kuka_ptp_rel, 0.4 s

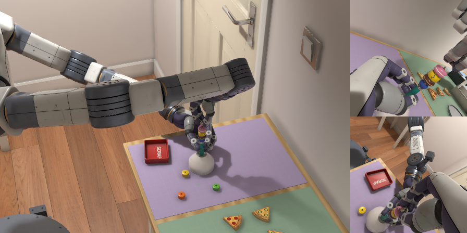R joints -66 144 52 57 156 -89 -101, 599 -269 977, 0 0 -100, -35 94 0, 6, tips 15 33 125, 24 55 126, 7 53 125, -10 42 56, -22 42 51. L joints 51 -1 -63 64 80 -16 45, 602 -263 876, -20 -96 -21, -98 20 -1, 6, tips 15 -35 125, 23 -56 126, 6 -57 125, -10 -43 56, -22 -42 51. Torso joints 601. Camera 179 -1392 1973, 23 74 -63, 95 -30 -1

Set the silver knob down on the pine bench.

R: PTP_REL {A1 -0.09, A2 -1.13, A3 0.88, A4 -3.53, A5 -0.52, A6 1.56, A7 6.46}
R: GRIP(0.0)
L: PTP_REL {A1 0.05, A2 -0.07, A3 -0.02, A4 -0.07, A5 -0.12, A6 -0.01, A7 0.12}
L: GRIP(0.0)
